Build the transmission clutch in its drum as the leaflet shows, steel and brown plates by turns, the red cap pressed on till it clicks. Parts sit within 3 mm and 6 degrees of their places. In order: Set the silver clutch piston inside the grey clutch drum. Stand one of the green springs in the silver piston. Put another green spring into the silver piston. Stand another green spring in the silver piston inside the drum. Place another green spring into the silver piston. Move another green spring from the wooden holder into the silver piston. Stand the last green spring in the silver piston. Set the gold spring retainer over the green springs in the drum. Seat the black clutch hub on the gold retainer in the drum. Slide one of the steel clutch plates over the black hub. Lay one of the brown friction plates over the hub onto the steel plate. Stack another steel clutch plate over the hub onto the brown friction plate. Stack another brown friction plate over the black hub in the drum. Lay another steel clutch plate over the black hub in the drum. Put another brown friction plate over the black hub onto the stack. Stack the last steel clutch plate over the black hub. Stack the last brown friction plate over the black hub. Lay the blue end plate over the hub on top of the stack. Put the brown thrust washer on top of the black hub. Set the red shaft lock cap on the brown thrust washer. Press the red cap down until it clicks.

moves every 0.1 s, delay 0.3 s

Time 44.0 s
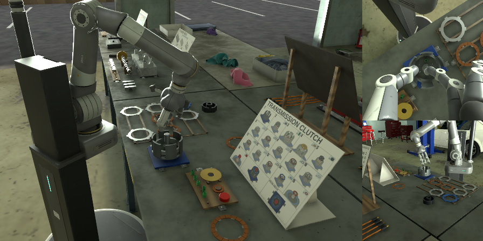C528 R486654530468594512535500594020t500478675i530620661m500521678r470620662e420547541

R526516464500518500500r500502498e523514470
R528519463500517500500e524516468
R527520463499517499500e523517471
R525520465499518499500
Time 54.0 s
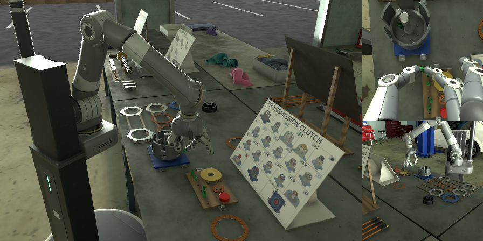C528 R506664507494594533598499519008t500482675i530596676m500513678r470599675e433555523

R475482543500496501500
R476485542501496501500
R480497535501497501500
R485510527501498501500
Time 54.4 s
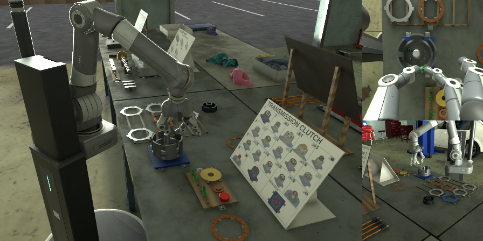C528 R495656527492594532597500524008t500482675i530595676m500513678r470598675e420548538

R491519516
R496525507
R498528502
R500527501
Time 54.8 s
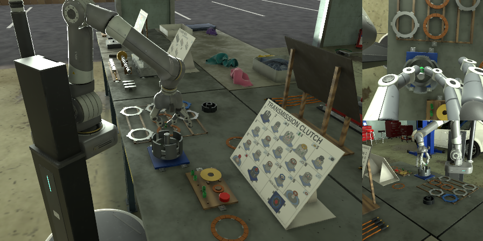C528 R487656541491594532596500528008t500482675i530595676m500513678r470598675e411545547

R500525500
R500521500
R500512500
hold
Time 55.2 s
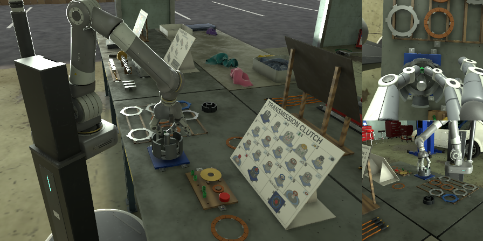C528 R487669542490594533596501528008t500482675i530595676m500513678r470598675e416546544

hold
hold
hold
hold
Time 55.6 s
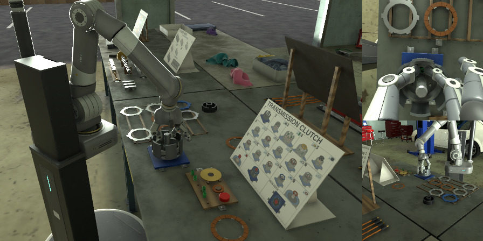C528 R487673542490594533596500528008t500482675i530595676m500513678r470598675e419547542

R501501500
R501502500500499500500
R500502500
R500503500
R500503500
R500504500
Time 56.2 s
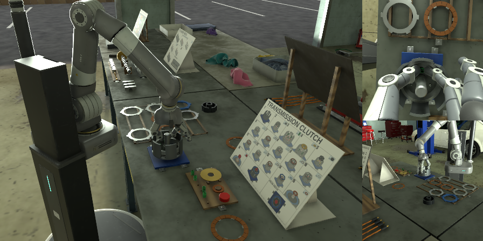C528 R487673542490594533596500529008t500482675i530595676m500513678r470598675e420547541

R500504500
hold
hold
hold
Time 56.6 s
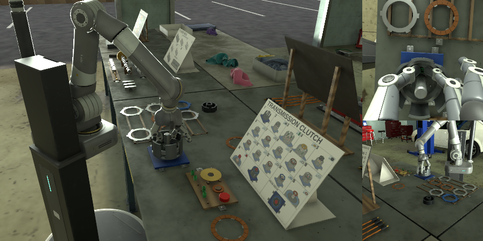C528 R487675542490594533596500529008t500482675i530595676m500513678r470598675e420547541

Rt500503499m500495498r500499500
Rt500501500m500499500r500501500
Rt500498500m500501500r500501500
Rt500497500m500502500
Rt500496500m500504500r500499500
Rm500504500
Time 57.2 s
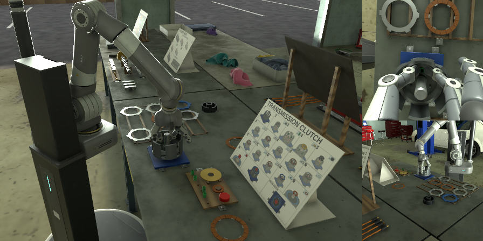C528 R487675542490594533596500529009t500482675i530595676m500514678r470598675e421547540

Rm500504500
Rt500501500m500505500
hold
Rm500506501
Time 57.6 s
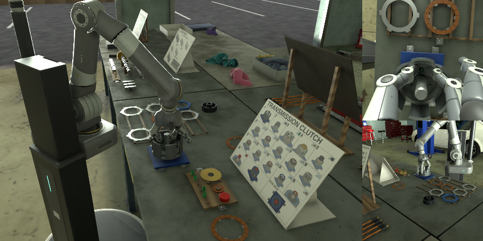C528 R487675542490594533596500529014t500478676i530595676m500515678r470598675e421547540

hold
R501499501m500507502
R501498501
R501498501m500507502
R501492501
R501480501m500507502
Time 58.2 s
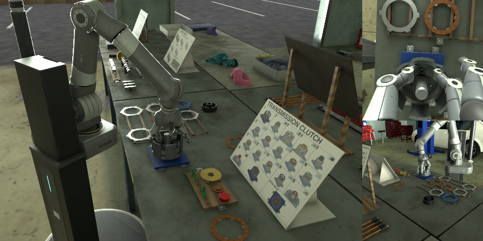C528 R487675542490594533596500529014t500479676i530595676m500516677r470598675e420547541

R501471500m500506501
R501468499t500499500i500504498r500503498
R503470495500501500500i500516491m500499499r500515491
R506472490500502500500i500520489m500497499r500516490
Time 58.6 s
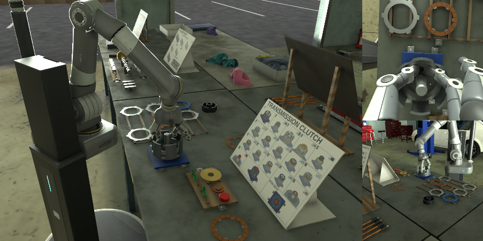C528 R487671542490594533596500529018t500479676i530595676m500521678r470598675e418547542

R509478483500506501500t500499500i500519488r500517488
R514486475500512501500i500513490r500513490
R517495469501517501500i500506495r500509493
R518503466501519500500i500508493r500505496
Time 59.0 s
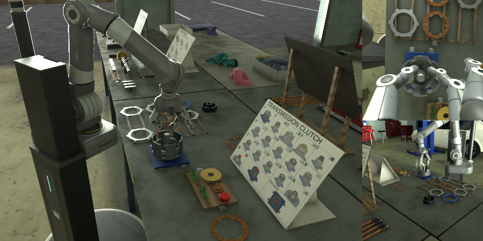C528 R488657540492594533596499527021t500478676i530609669m500522678r470610668e412545546

R520509463500518500500i500505496r500503498
R522514460500518500500i500504496
R524517458500517499500
R524519457499515499500e521511473
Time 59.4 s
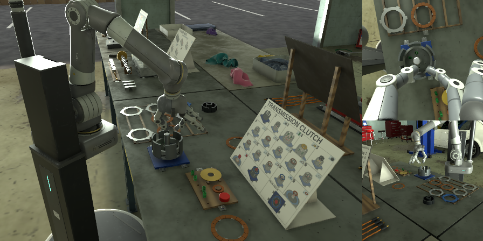C528 R495654527498594535600500504020t500478676i530621661m500521678r470623658e416546542

R524520457499516499500
R524521457499517499500
R524521458499518499500
R523520459499519499500
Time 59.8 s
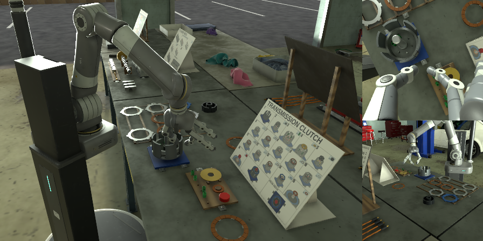C528 R505661508507594534598501479020t500478676i530624657m500521678r470625657e426550530

R523520459499519499500
R523520459499519499500
R520520465499516499500
R515519475499511499500
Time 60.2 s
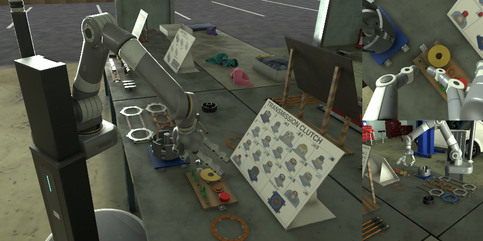C528 R515671489515594531588501453020t500478676i530625657m500521678r470625657e436557519

R509513486499507499500
R504505495
hold
hold
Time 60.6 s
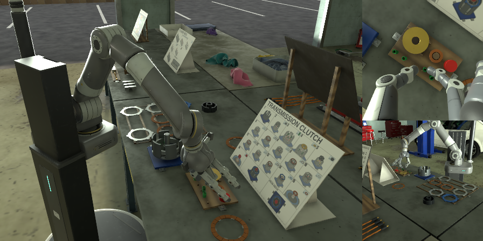C528 R524680473522594527575501434020t500478676i530625657m500521678r470625657e444565511

R500500500
R500501500
R499504501
R498507501
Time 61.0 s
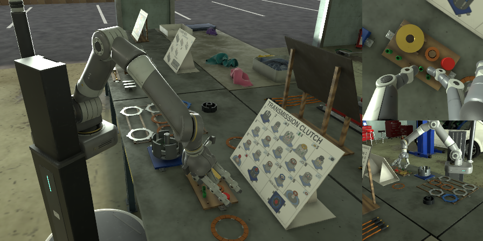C528 R525681472523594525573500432020t500478676i530625657m500521678r470625657e445566510

R499509500
R500508500
R500505500
hold
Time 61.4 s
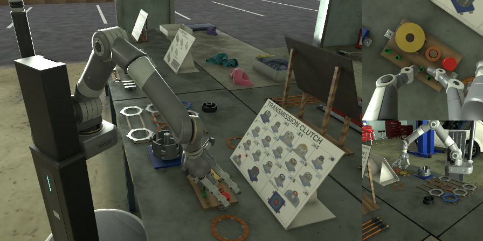C528 R524683472523594525573500432020t500478676i530625657m500521678r470625657e445566510

hold
Rt500504500m500496500
Rt500505500m500495500
Rm500495500
Rt500505500m500495500
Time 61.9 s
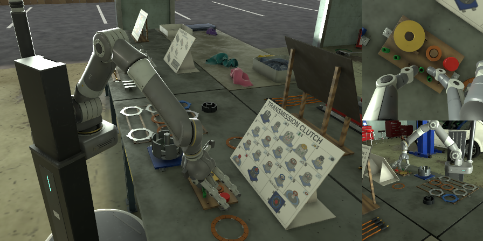C528 R524685472523594525573500432020t500478676i530625657m500521678r470625657e445567509

Rt500501499i500500501m500497499
Rt500504498i500496503m500494497r500498502
Rt500506497i500493506m500489495r500493506
Rt500507498i500490508r500492507
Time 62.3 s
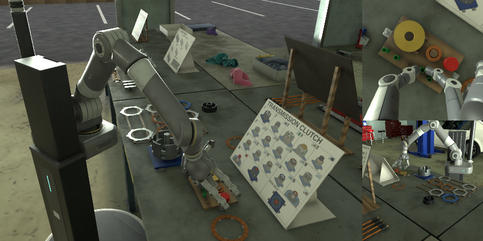C528 R524685472523594525573500432010t500483676i530625657m500516678r470625657e445567509

R500499500i500493505r500492507
R500492500i500496503m500491497r500492506
R499485501i500499501r500492506
R498482506r500493505
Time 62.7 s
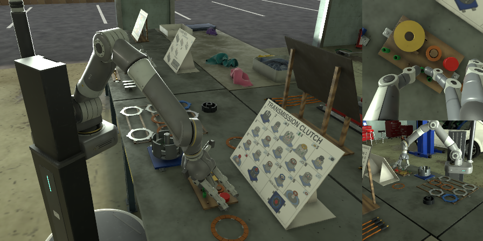C528 R524685472523594525573500432008t500483675i530612667m500514677r470618663e445567509

R496482514
R492482528i500499500r500498501
R489481541
R487480547i500499501r500499501
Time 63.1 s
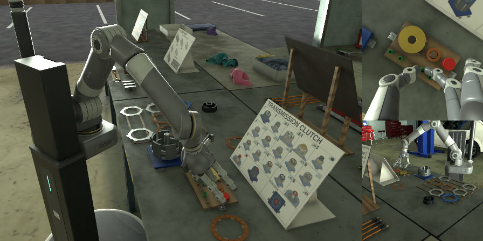C528 R524679474523594525573500432008t500484675i530609670m500514677r470609670e443564512

R487481548i500495503r500496502
R487482547
R487482548i500498501r500498501
R486482548i500498501r500497502
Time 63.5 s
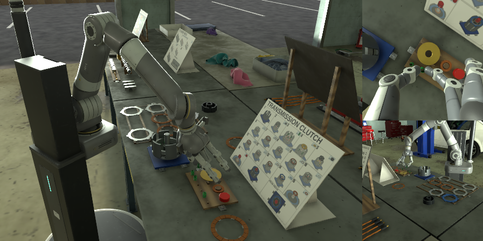C528 R519670492524594524573499431008t500484675i530608670m500514677r470607671e436556523

R484483547
R481484546
R477486545i500498501r500500499
R471491541
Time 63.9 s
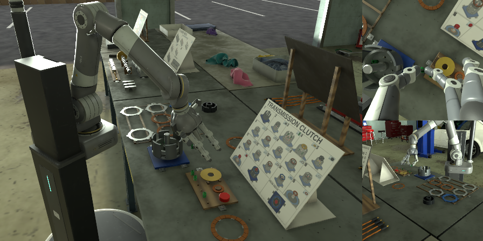C528 R514662513524594524573499431008t500484675i530603673m500514677r470603673e424549537

R467498536i500498501r500499500
R471508527i500498501r500495502
R479517517
R487524509r500495502
